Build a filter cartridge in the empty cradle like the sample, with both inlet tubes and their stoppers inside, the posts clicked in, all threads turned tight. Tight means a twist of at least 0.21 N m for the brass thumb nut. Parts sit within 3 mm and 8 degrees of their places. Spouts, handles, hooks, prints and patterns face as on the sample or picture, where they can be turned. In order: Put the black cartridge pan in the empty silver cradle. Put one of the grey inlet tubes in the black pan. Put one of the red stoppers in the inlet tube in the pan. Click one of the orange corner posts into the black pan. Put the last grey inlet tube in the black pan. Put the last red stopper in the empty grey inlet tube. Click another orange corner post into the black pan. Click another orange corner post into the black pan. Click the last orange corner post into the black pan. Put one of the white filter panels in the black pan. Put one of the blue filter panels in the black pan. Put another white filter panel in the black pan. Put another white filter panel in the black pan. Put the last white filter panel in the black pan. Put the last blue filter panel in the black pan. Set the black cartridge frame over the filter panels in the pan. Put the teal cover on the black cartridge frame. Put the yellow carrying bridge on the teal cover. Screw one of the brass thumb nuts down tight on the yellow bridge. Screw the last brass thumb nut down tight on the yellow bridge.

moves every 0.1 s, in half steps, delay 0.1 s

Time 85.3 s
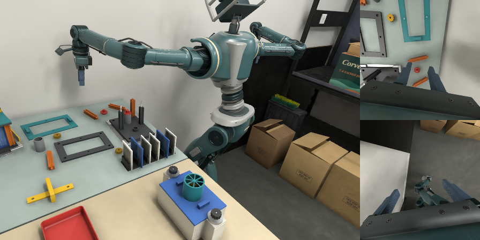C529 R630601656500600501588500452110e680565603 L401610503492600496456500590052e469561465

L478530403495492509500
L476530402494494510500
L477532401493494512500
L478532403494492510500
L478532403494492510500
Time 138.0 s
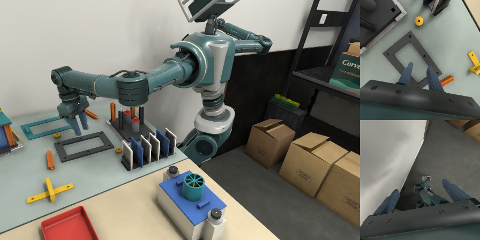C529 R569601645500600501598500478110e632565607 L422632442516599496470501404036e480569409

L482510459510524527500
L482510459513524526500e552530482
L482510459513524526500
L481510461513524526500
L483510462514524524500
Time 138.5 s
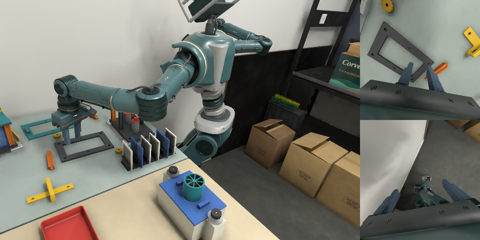C529 R569601645500600501598500478110e632565607 L418635432493600504451501413036e491575404

L483510462516526524500
L483510462519526523500
L483508462519524523500
L485508463517524522500e521526501
L486510464518524520500e512526503
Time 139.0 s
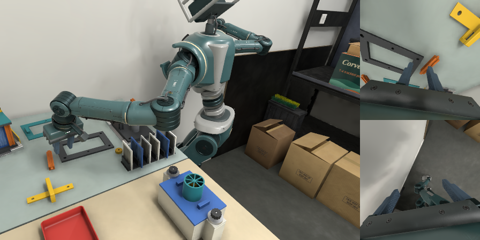C529 R569601645500600501598501478110e632565608 L413637420474593526430500428036e503582403

L485510466521524519500e500522504
L488510465522526518500
L489512468523524516500
L488512472521522515500
L492510479514518511500
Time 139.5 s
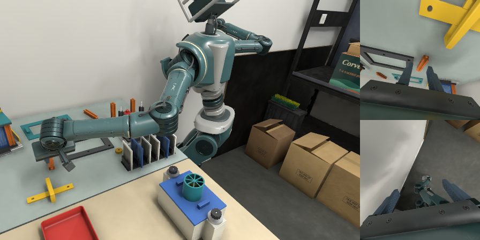C529 R569601645500600501598500478110e632565607 L410640412468581549417501444036e501586404

L495506488508512507500
L499502495
L499502497502500501500
hold
hold
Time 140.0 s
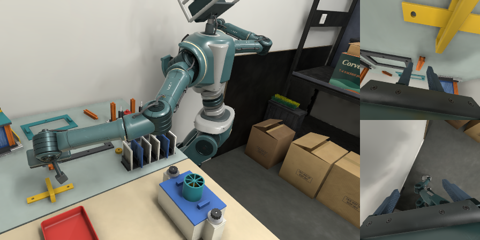C529 R569601645500600501598500478110e632565607 L409641409468576556413500450036e496586405

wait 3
L494510506
L489518514
L488520516
L490518513499500502500e488494500
L493514508e486458496
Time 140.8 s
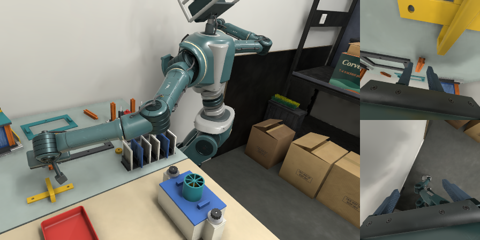C529 R569601645500600501598500478110e632565607 L407644412468577556413500450036e494585405

L491518511e469438498
L490522517e467454504
L492520514e474474505
L495512509
L498506503
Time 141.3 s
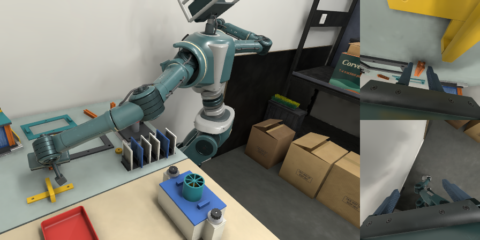C529 R569601645500600501598500478110e632565608 L404649415468577556413500450036e487575406

L499502502
hold
hold
L500500500500500500464
hold
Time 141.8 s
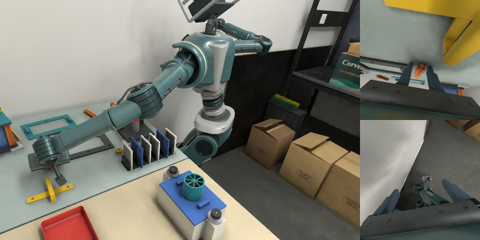C529 R569601645500600501598500478110e632565607 L404650416468577556413500450032e487575406

hold
hold
hold
hold
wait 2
L500490500497498498500
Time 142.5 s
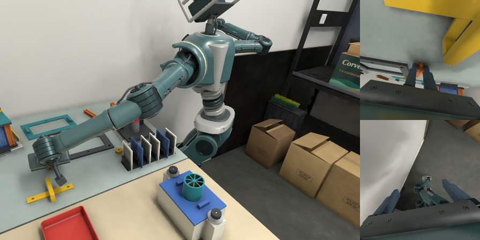C529 R569601645500600501598500478110e632565607 L404650416468577556413500450017e487575406

L503478499493494496500
L505470499491486492500
L507462500486480489500
L510460503480476486500
L515462506480474486500
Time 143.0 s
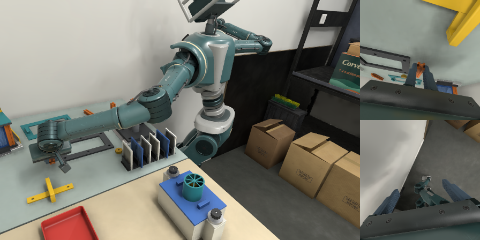C529 R569601645500600501598500478110e632565607 L406642416468585542421500438017e496576403

L520466509481472484500
L525470513482472483500
L528474516483472481500
L529476517483472481500
L533478519484472479500
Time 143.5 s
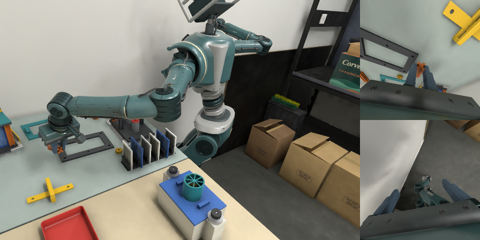C529 R569601645500600501598500478110e632565607 L413634420475595518440499420017e502573402

L536482521487472478500
L535484523487474478500
L536484526488474477500
L538486527491472476500
L539488525491472476500
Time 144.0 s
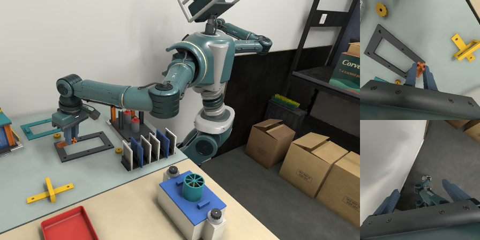C529 R569601645500600501598500478110e632565607 L423629427493600503462500407017e499571402

L538488527493474477500
L539490528494474475500
L541490529495472474500
L540492531496472475500
L539492532498474476500
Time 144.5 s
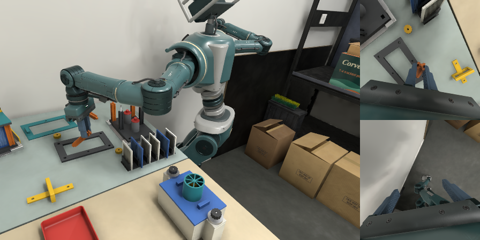C529 R569601645500600501598500478110e632565607 L434626435516599498487500401017e494569404

L540492531498474476500
L540492531501474475500e488504505
L541492533502472473500e490504506
L540494535504472474500e491504504
L538494534503474476500
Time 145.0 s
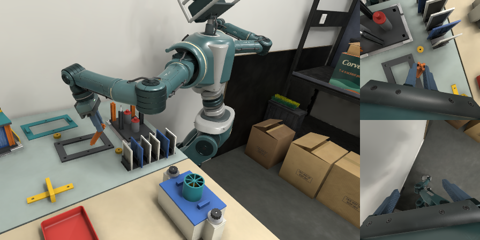C529 R569601645500600501598500478110e632565608 L445624444539592506513500401017e490570405

L538494534505474475500
L538494534507474476500
L540496535507472476500
L537496536509474477500
L537498536511474477500
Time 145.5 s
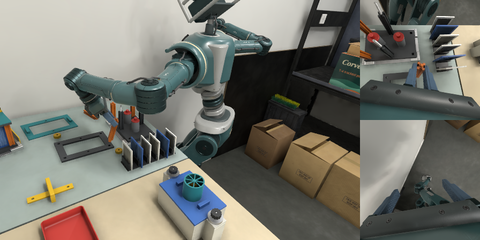C529 R569601645500600501598500478110e632565608 L455623453555580523538500407017e491570404

L537498536511472477500
L535500535510474478500
L530502532511476481500
L521504524510482487500
L512504514507488492500
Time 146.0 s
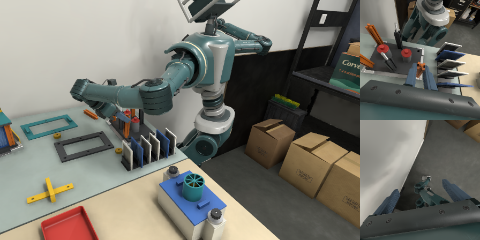C529 R569601645500600501598500478110e632565608 L464623462561566544558500418017e495569403

L508502507
hold
L500500500500500500500
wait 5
L502504501499500497500
L504510505
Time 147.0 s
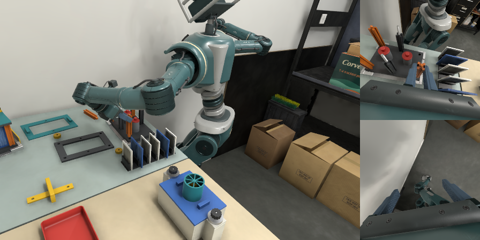C529 R569601645500600501598500478110e632565608 L465624463561564546560500420017e496569403

L504510505
L502506501
L500504500
L500504500
L500506500
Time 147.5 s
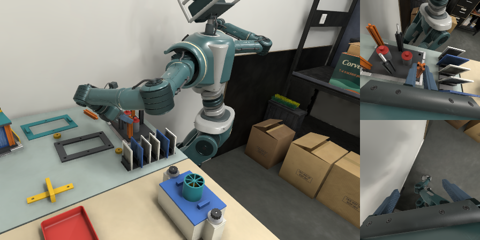C529 R569601645500600501598500478110e632565608 L465626464562564546560499420017e495569403

L500506500
L500506500
L500506500
L500504500
L500502500
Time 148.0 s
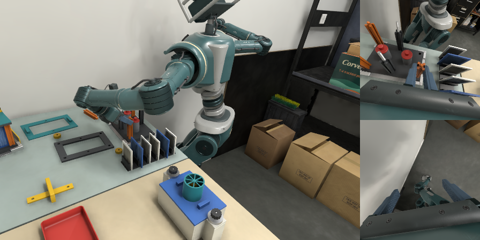C529 R569601645500600501598500478110e632565608 L465627464562564546560499420017e495569403

hold
hold
L500506500
L500512500
L500516500
L500516500
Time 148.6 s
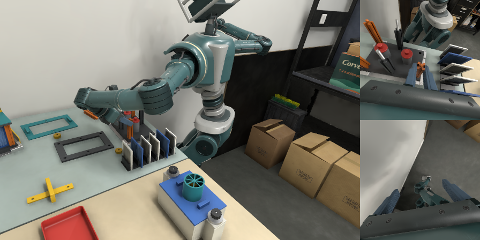C529 R569601645500600501598500478110e632565608 L466629464562564546560499420017e494569403

L500520500
L500526500
L500526500
L500526500
hold
